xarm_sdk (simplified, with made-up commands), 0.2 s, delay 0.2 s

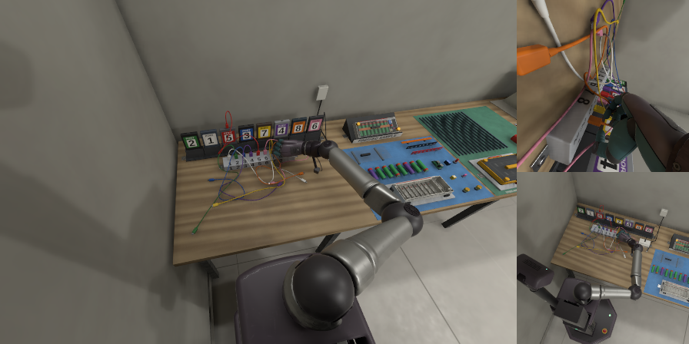R 674 -93 61, 87 23 -43, -23 97 5, 13, tips 18 27 106, 17 67 107, 7 44 74, -10 40 66, -21 39 60. Base. Camera 16 137 760, 60 -12 -79, -19 -98 0
arm.set_servo_cartesian([673.8, -92.9, 61.2, 173.9, 64.1, -172.3])
arm.set_gripper_position(112)
arm.move_thumb(17.6, 27.5, 106.3)
arm.move_index(17.3, 66.8, 107.4)
arm.move_middle(6.6, 43.5, 74.0)
arm.move_ring(-9.8, 40.2, 65.8)
arm.move_little(-21.3, 38.9, 59.7)
base.move(0.0, 0.0, 0.0)

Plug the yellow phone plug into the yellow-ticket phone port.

arm.set_servo_cartesian([643.1, -99.0, 90.8, 174.0, 63.5, -172.6])
arm.move_thumb(17.7, 27.3, 106.4)
arm.move_index(17.3, 66.6, 107.4)
arm.move_middle(6.6, 43.5, 73.6)
arm.move_ring(-9.8, 40.2, 65.3)
arm.move_little(-21.0, 38.9, 59.9)
base.move(0.1, 0.0, 0.0)
